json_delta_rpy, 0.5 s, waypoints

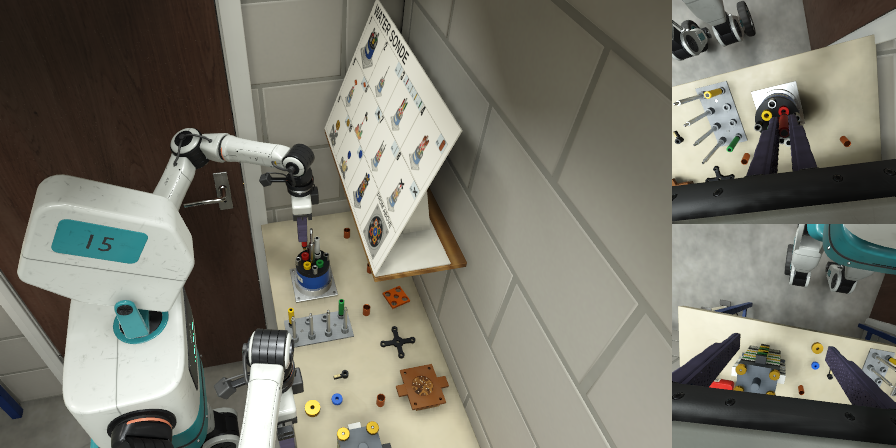R 295 -195 262, 0 0 -100, 0 100 0, 128. L 445 331 197, 0 0 -100, 13 99 0, 14. Base. Camera 280 -642 1254, 18 67 -72, 97 -25 1

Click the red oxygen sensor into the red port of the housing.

{"right": {"position": {"x": -0.1, "y": 0.0, "z": -0.1}}, "left": {"position": {"x": -0.2, "y": -2.2, "z": -24.6}, "rotation": {"roll": 0.0, "pitch": -0.1, "yaw": 0.0}, "grip": 0.00}}
